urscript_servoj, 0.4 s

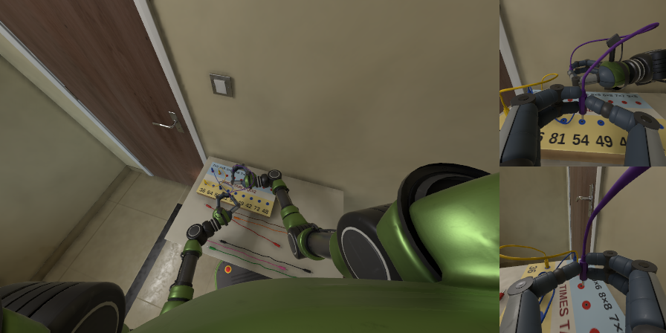R joints 1 5 69 84 -83 -20, 577 -23 143, 72 69 -6, 69 -71 13, 5, tips 0 -10 128, 12 12 130, -12 12 130. L joints -13 -22 92 99 -57 -25, 441 7 145, 87 -48 -2, -48 -87 -7, 5, tips 0 12 127, 12 -10 130, -12 -10 130. Torso joints 688. Base. Camera 100 -15 920, 52 -12 -84, -22 -98 0
servoj([0.0192, 0.0788, 1.2017, 1.4730, -1.4532, -0.3424]) # right
rq_move(245) # right
set_thumb([0.000, -0.010, 0.128]) # right
set_index([0.012, 0.012, 0.130]) # right
set_middle([-0.012, 0.012, 0.130]) # right
servoj([-0.2198, -0.3809, 1.5976, 1.7328, -1.0007, -0.4315]) # left
rq_move(246) # left
set_thumb([0.000, 0.012, 0.127]) # left
set_index([0.012, -0.010, 0.130]) # left
set_middle([-0.012, -0.010, 0.130]) # left
set_torso([0.688])
set_base([0.000, 0.000, 0.0000])

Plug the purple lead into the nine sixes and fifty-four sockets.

servoj([0.0184, 0.0803, 1.1956, 1.4736, -1.4520, -0.3468]) # right
rq_move(255) # right
set_thumb([0.000, -0.003, 0.124]) # right
set_index([0.012, 0.006, 0.127]) # right
set_middle([-0.012, 0.006, 0.127]) # right
servoj([-0.2183, -0.3792, 1.5918, 1.7349, -1.0029, -0.4362]) # left
rq_move(255) # left
set_thumb([0.000, 0.005, 0.124]) # left
set_index([0.012, -0.004, 0.127]) # left
set_middle([-0.012, -0.004, 0.127]) # left
set_torso([0.645])
set_base([0.000, 0.000, 0.0003])
